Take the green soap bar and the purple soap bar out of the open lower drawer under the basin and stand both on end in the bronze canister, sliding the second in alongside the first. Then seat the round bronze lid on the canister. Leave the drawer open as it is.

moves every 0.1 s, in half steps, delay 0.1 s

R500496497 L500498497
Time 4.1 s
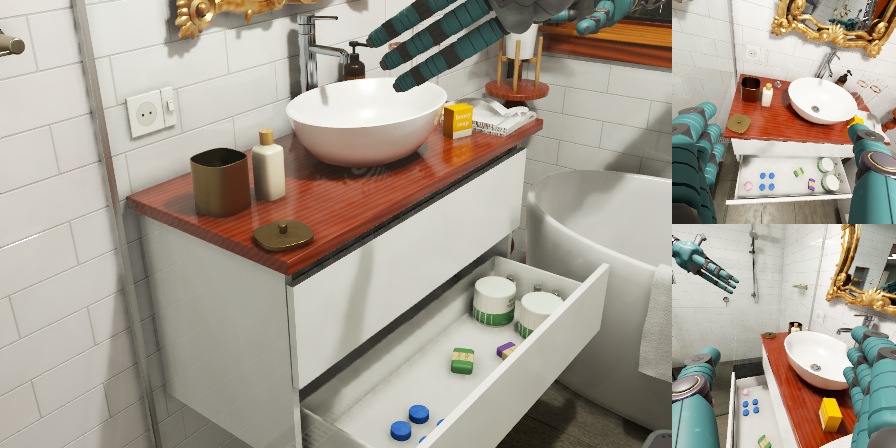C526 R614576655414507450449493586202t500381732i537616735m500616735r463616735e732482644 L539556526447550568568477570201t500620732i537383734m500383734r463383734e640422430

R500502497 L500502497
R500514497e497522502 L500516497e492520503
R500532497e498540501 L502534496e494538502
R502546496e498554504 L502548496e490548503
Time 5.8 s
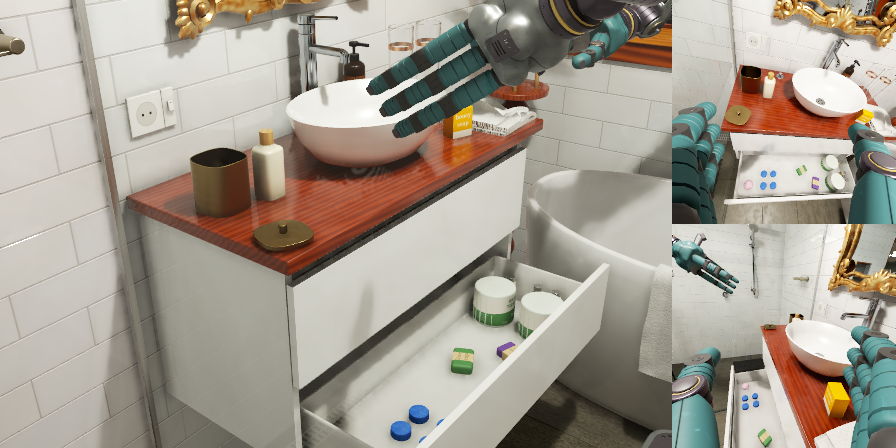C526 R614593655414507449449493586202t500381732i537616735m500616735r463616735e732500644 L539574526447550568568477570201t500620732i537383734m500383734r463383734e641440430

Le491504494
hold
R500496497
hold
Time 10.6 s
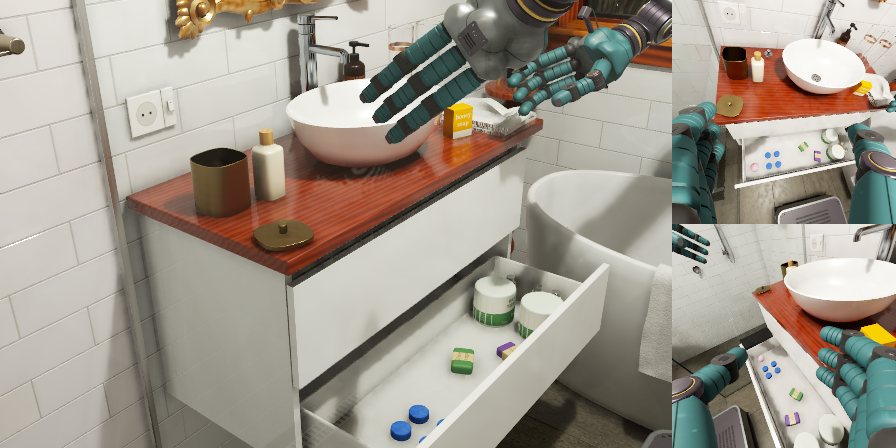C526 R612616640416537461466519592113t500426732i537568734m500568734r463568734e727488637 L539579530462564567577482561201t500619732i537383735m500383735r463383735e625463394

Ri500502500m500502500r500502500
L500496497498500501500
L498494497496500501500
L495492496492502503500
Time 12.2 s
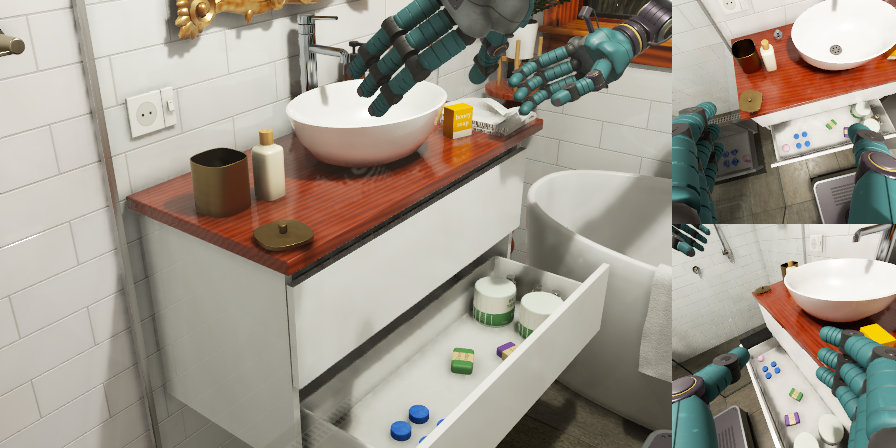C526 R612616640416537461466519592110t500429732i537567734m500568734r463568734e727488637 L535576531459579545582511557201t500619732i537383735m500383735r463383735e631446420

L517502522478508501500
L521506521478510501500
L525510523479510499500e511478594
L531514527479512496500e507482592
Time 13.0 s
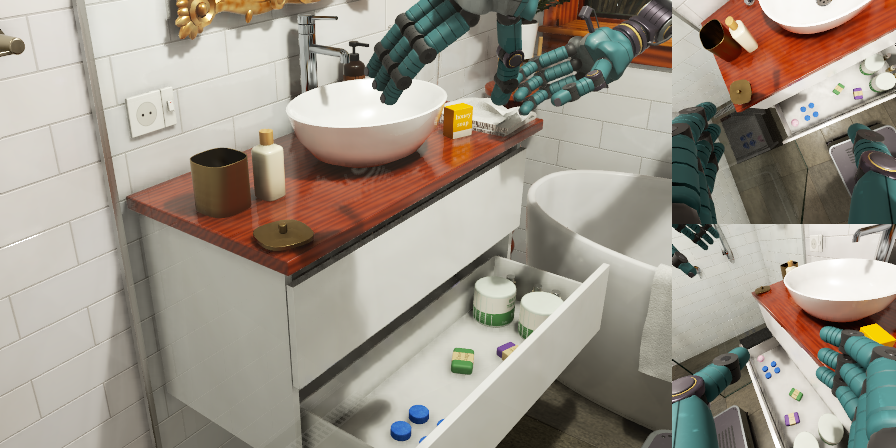C526 R612616640416537461466519592110t500429732i537567734m500568734r463568734e728488637 L544583541466591523590524538201t500619732i537383735m500383735r463383735e635437456

L541530527484512492500
L541530527486512491500e498504574
L540530523488512491500e500506573
L540530523488510491500e497508565
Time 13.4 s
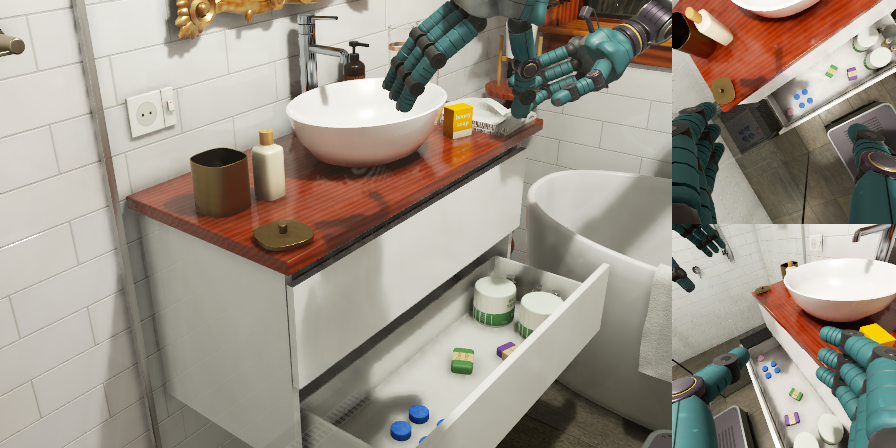C526 R612616640416537461466519592110t500429732i537567734m500568734r463568734e728488637 L552590547472595513594524526201t500619732i537383735m500383735r463383735e636437472

L537528519488510491500e493512558
L536526518491510492500e494512552
L532524513494508492500e495510546
L528520511494506492500
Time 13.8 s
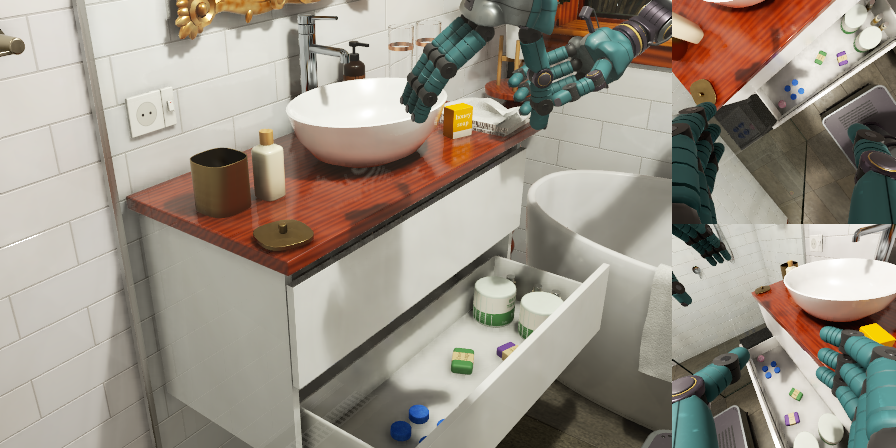C526 R612616640416537461466519592110t500429732i537567734m500568734r463568734e728488637 L561597552479598506597520517201t500619732i537383735m500383735r463383735e637439484

L524518509495506494500
L519512506496504495500
L514508502499504496500
L507502500500502497500
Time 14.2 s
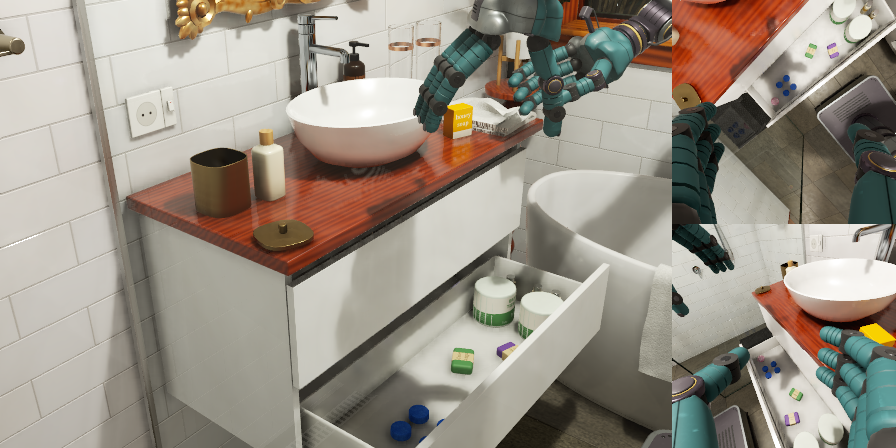C526 R612616640416537461466519592110t500429732i537567734m500568734r463568734e728488637 L566602555483599502598516512201t500619732i537383735m500383735r463383735e636440491

L503500498
hold
hold
hold
hold
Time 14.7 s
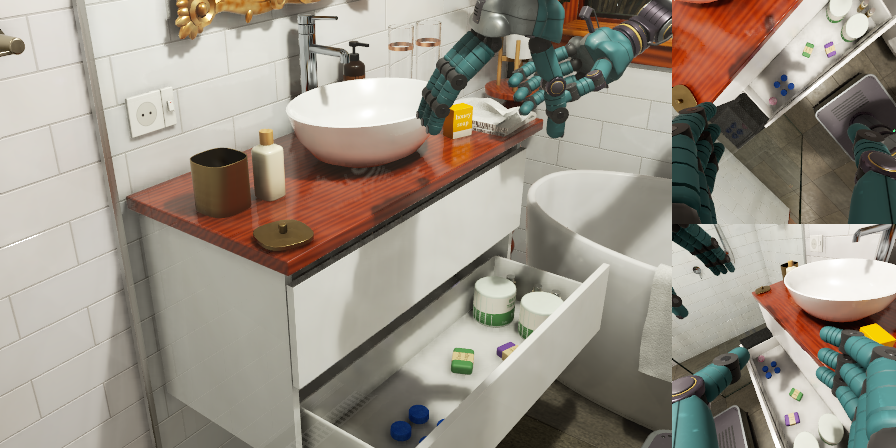C526 R612616640416537461466519592110t500429732i537567734m500568734r463568734e728488637 L567603555485599502598515511201t500619732i537383735m500383735r463383735e636440492

R500496497
L501496494
L501494494
L501494494
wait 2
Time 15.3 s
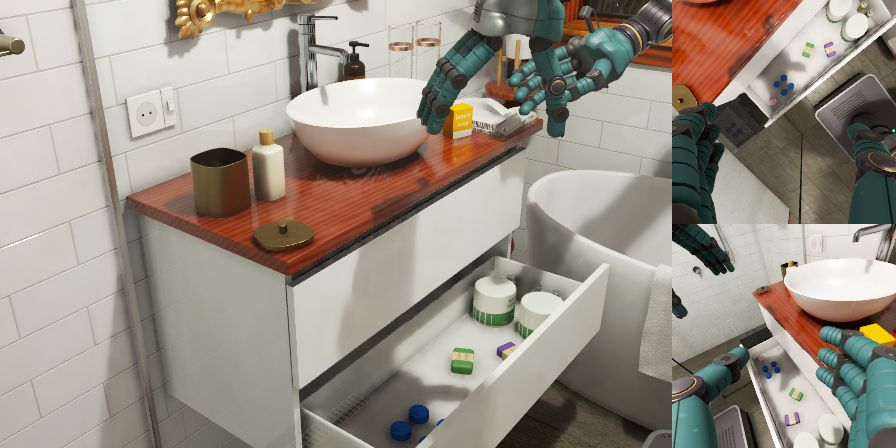C526 R612616640416537461466519592110t500429732i537567734m500568734r463568734e728488637 L567602555485599502598515511201t500619732i537383735m500383735r463383735e636440491

hold
R500502493499502496500 L499498496
R500510487498502491500 L496496495500500497500
R499522478498504487500 L494496495
R497532472497508482500 L489496496502502496500
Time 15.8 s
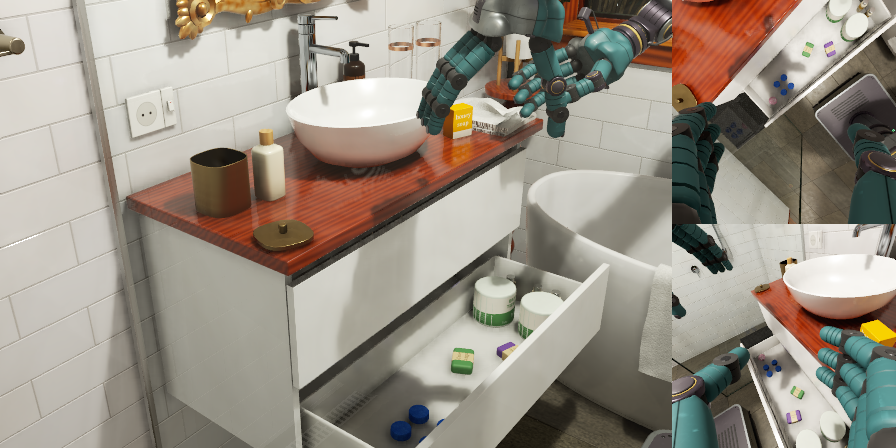C526 R612618639416539461467521592110t500429732i537567734m500568734r463568734e727487637 L567602554485599502598514511201t500619732i537383735m500383735r463383735e635440491

R496544465495510474500 L487498492501502494500
R497552460495512466500 L484496489502500493500
R495558454493512465500 L483496490502500493500
R497562452495512464500 L483496490502500493500
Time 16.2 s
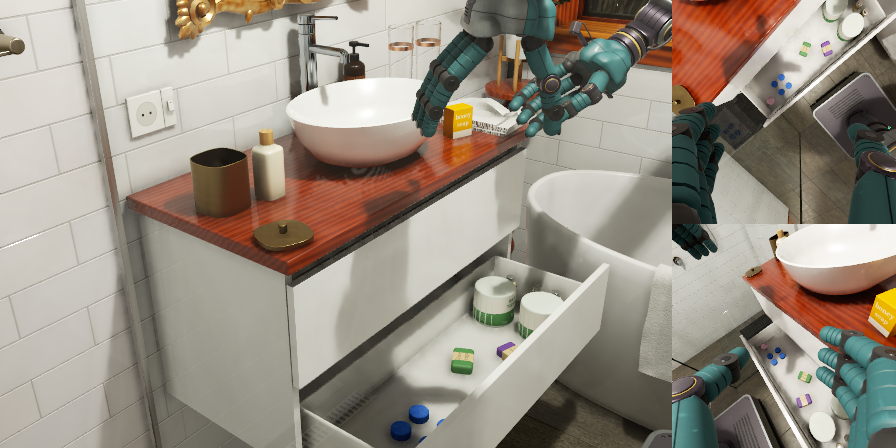C526 R612628633422551465478530593110t500429732i537567734m500568734r463568734e722484635 L565602554489599503599511511201t500619732i537383735m500383735r463383735e631441490

R497562452494512462500 L482496493502502493500
R495562454494512462500 L482496493504502492500
R495566461495512464500 L483496490502500493500
R493570465498514464500 L483496490504500495500
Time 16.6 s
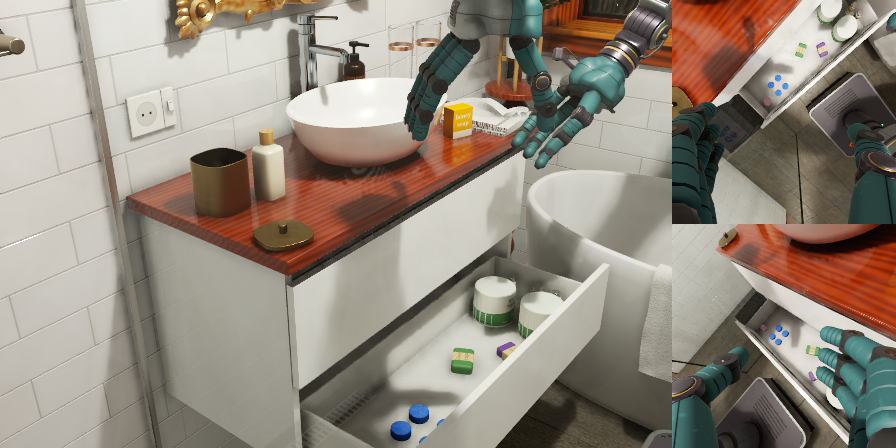C526 R611643624434568468497540592110t500429732i537568734m500568734r463568734e711483631 L561602553495600504599505510201t500619732i537383735m500383735r463383735e626443488

R495578476499518466500 L484496492502502493500
R494584485503520468500 L484496492502502493500
R495594496504522469500e414542490 L482496493502500493500
R494598505507524472500e414552492 L482496493502500493500
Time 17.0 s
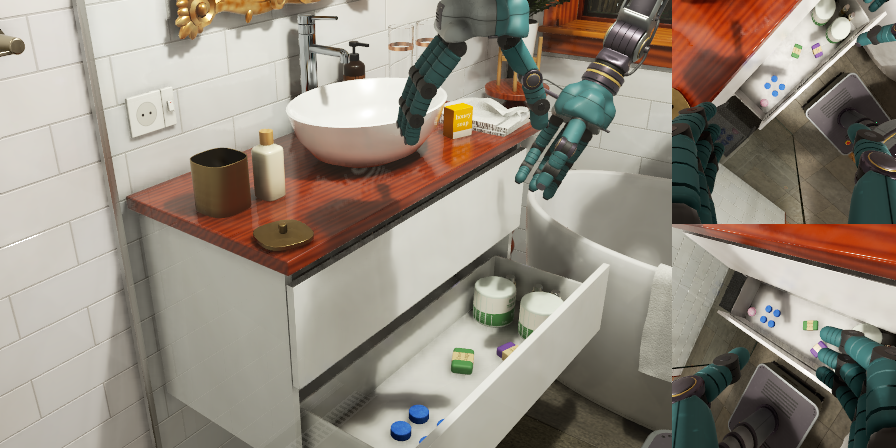C526 R610661619449582474518540590110t500429732i537568734m500568734r463568734e695487629 L557602552500600506600499509201t500619732i537383735m500383735r463383735e622444487

R494602512509526473500e419562496 L482496493502500493500
R494602512509526473500e426568498 L485496494502502493500
R493598508508528474500e432574499 L484496492502502493500
R490590503510530477500 L484496492502500493500
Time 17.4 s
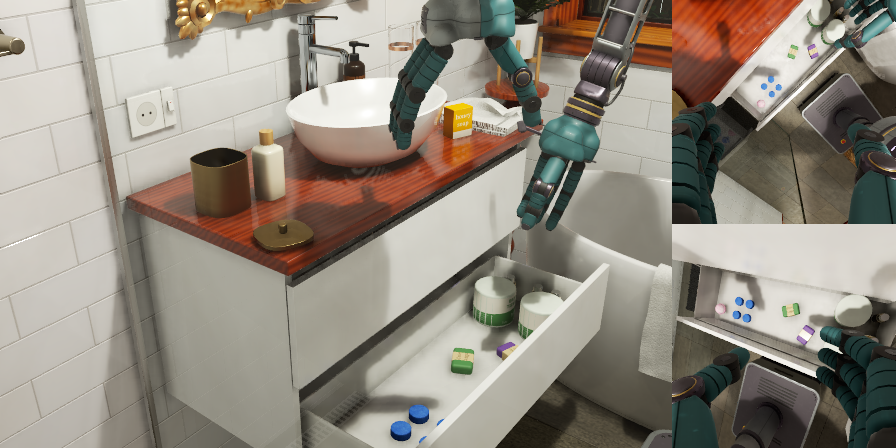C526 R609684622463592484542532585110t500429732i537568734m500568734r463568734e677499627 L554601551506600507599494508201t500619732i537383735m500383735r463383735e617446486

R485580496508532481500 L484496495502500493500
R478570491505532484500 L485496494502500493500
R469558489504534489500e486584521 L485496494502500493500
R461550479502536493500 L484498492502502493500
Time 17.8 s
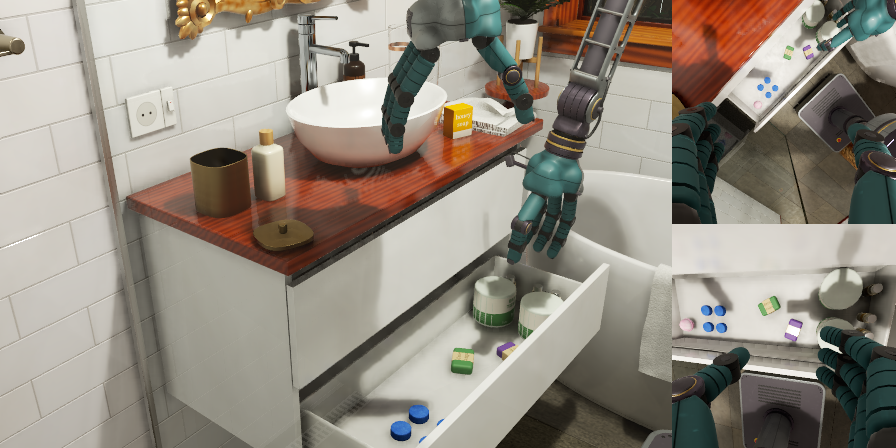C526 R607703622476597495565520573110t500429732i537568734m500568734r463568734e669516631 L550601550511599509599488507201t500619732i537383735m500383735r463383735e613449486

R458546481504538495500 L484496495502502493500
R456546478502538496500 L485496494502500493500
R458546474502538496500 L484496492502500493500
R459546473502538496500 L485498494502500493500
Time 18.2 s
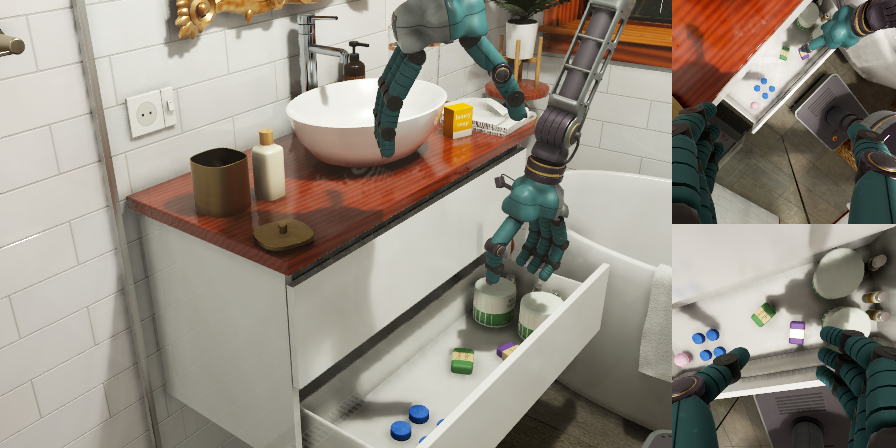C526 R599715617483598502584514552110t500429732i537568734m500568734r463568734e663530631 L546601549517598510598483506201t500619732i537383735m500383735r463383735e608451487

R462546473502536496500 L485496494501502494500
R464546472502536496500 L485496494501502494500
R467546470502536496500 L486496495502500493500
R470546467502536496500 L486496495504500495500
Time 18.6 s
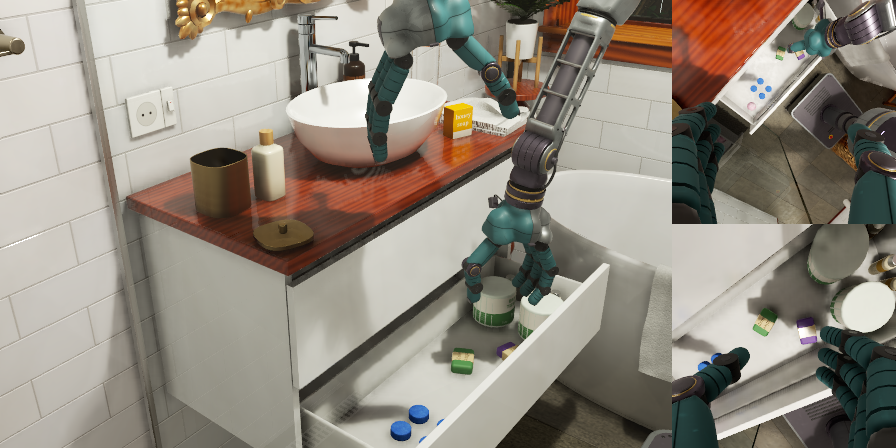C526 R590725612489599506596509527110t500429732i537568734m500568734r463568734e654544625 L543601548522597511597477505201t500619732i537383735m500383735r463383735e604454488

R473546465502536496500 L489496496502500496500
R475546464504536495500 L492496496502500496500
R476550468504536495500 L496496498
R474554472502532496500 L497496500
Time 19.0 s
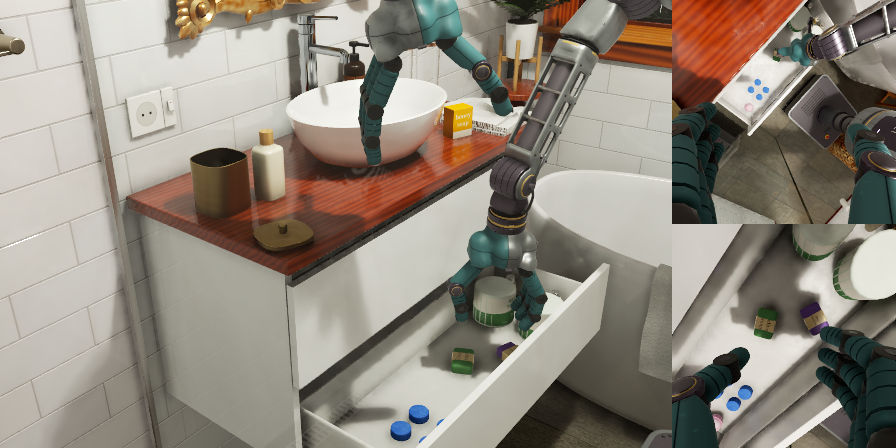C526 R584736605497600509600503499110t500429732i537568734m500568734r463568734e645557617 L540601547526596513596473504201t500619732i537383735m500383735r463383735e600457488

R475560487502526499500 L502496499499500498500
R474566499501518502500
R478564507501512502500e488578461
R484556509501506502500
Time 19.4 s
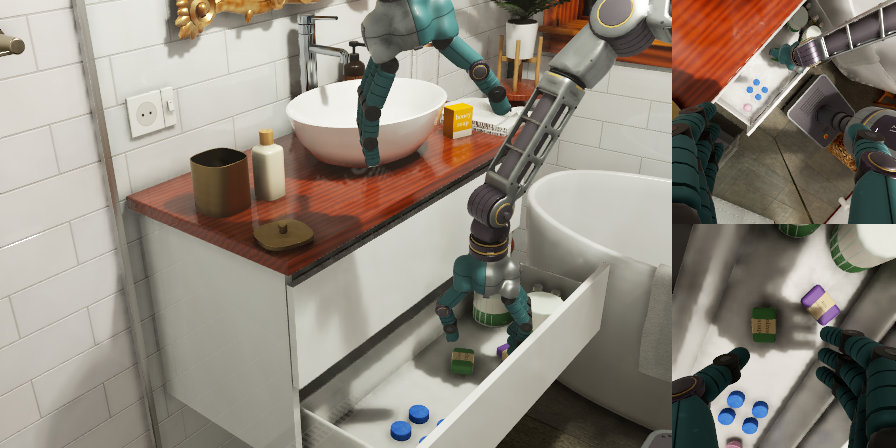C526 R579750602503599509598499478110t500429732i537568734m500568734r463568734e641574609 L539601547527595513596472504201t500619732i537383735m500383735r463383735e599458489

R492538509 L503496500
R498526507
hold
R501502502
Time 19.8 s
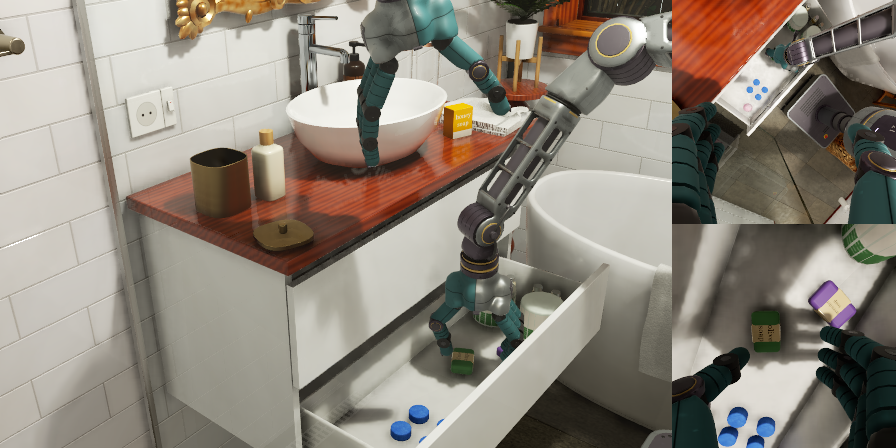C526 R576760603505599509597498475110t500429732i537568734m500568734r463568734e641585604 L539601547527595513596472504201t500619732i537383735m500383735r463383735e599458489

R501496502
hold
R503496500501500502500
hold
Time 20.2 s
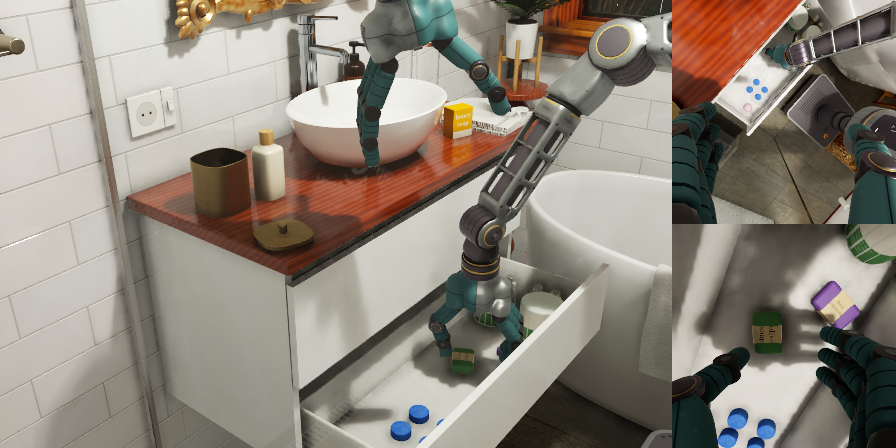C526 R576760603503599510597499475110t500429732i537568734m500568734r463568734e641585604 L539601547527595513596472504201t500619732i537383735m500383735r463383735e599458489

L506496501
L506496505
hold
hold
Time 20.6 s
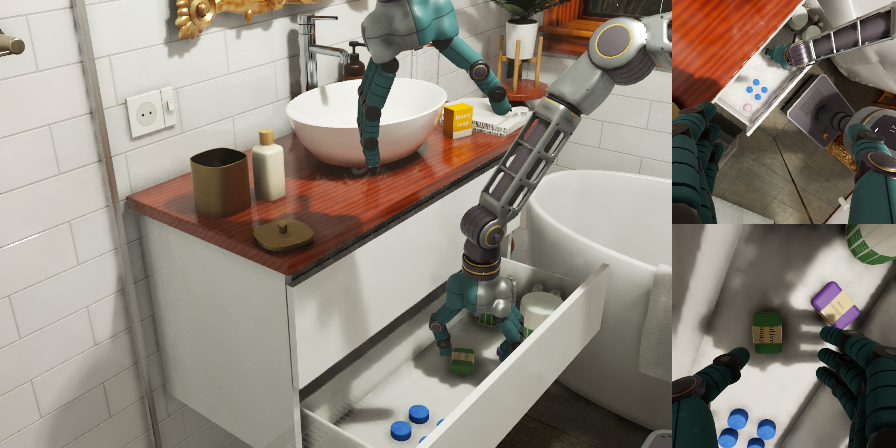C526 R576760603503599510597500475110t500429732i537568734m500568734r463568734e641585604 L539601547527595513596472504201t500619732i537383735m500383735r463383735e599458489

hold
Li500499500r500499500
Li500489496r500489496
Li500473487r500473487
Li500469483r500469483
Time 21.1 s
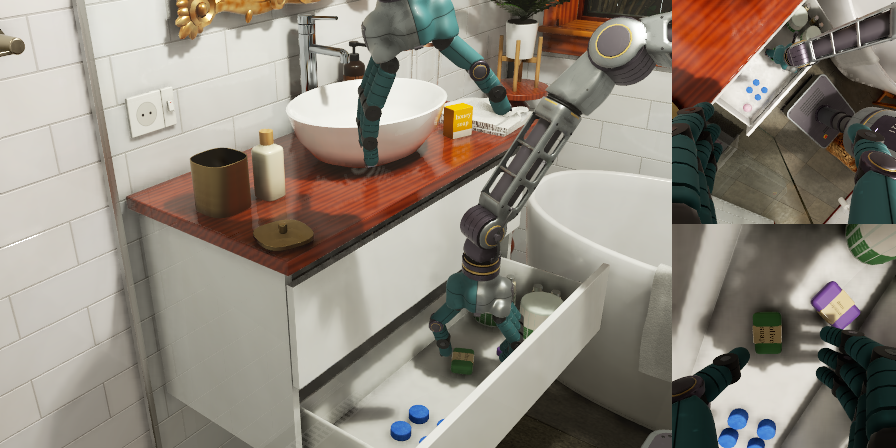C526 R576760603503599510597500475110t500429732i537568734m500568734r463568734e641585604 L539601547527595513596472504201t500620732i537377732m500383735r463377732e599458489

Li500474484r500474484
L504496499i500480486r500480486
Li500486489r500486489
Li500490492r500490492
